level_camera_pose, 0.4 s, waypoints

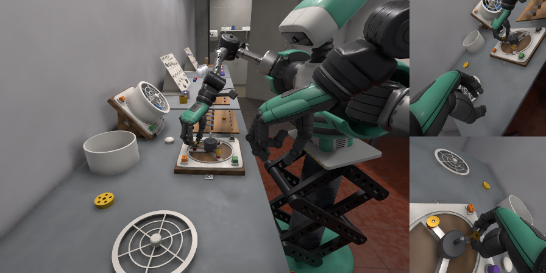R -39 329 639, -3 100 -4, -72 -5 -69, 12, tips 13 34 123, 24 61 125, 5 61 124, -10 43 56, -22 42 50. L 125 188 314, 0 100 1, 87 0 -49, 24, tips 15 -27 124, 24 -67 125, 6 -66 125, -10 -41 66, -21 -39 60. Camera 1237, -1 43 90, 100 1 0
R490582410497600496428495431012t500500500i500500500m500500500r500500500l500500500 L531547328500600501587500451024t500500500i500500500m500500500r500500500l500500500

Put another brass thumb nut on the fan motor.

R490583410495600497409494459013t500499500i500502500m500501500l501499501 L531547329500600501588500452025t500501500
